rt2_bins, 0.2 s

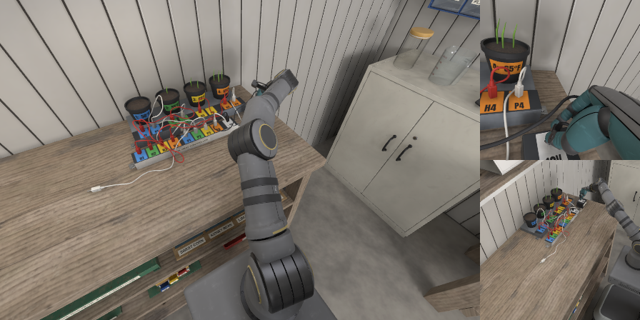R 618 -308 73, 32 38 -87, 77 -64 0, 0, tips 12 30 104, 13 48 106, 5 37 54. Base. Head -30 49. Camera 7 118 570, 57 -33 -75, -51 -86 0

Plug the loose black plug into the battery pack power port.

0 129 129 127 128 128 128 255 128 128 128 128 128 128 128 128 128 128 128 128 128 128
